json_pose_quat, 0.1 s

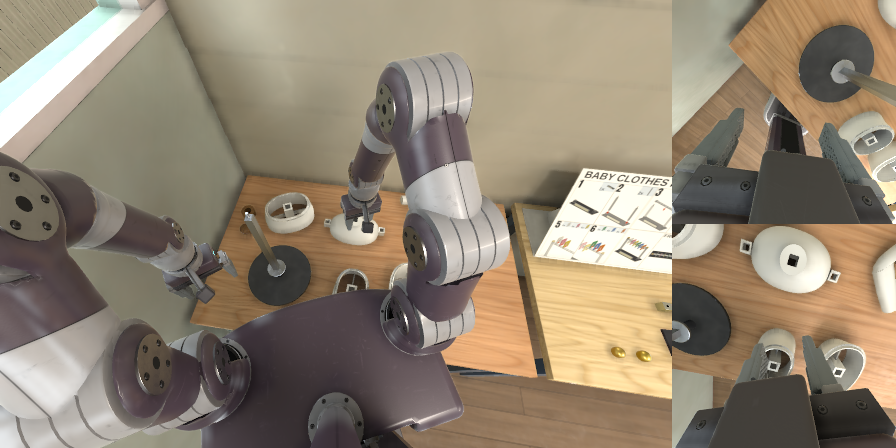R 364 -184 237, 2 1 -100, 2 -100 -1, 45. L 273 211 294, 0 1 -100, 26 -97 -1, 94. Base. Camera 6 -21 908, 48 -13 -87, -27 -96 0
{"right": {"position": [0.364, -0.184, 0.237], "rotation": [0.003, -1.000, -0.009, -0.012], "gripper": 0.045}, "left": {"position": [0.273, 0.211, 0.294], "rotation": [0.004, -0.991, -0.132, -0.002], "gripper": 0.094}, "base": [0.000, 0.000, 0.000]}

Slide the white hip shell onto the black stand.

{"right": {"position": [0.365, -0.184, 0.237]}, "base": [0.011, -0.036, 0.020]}
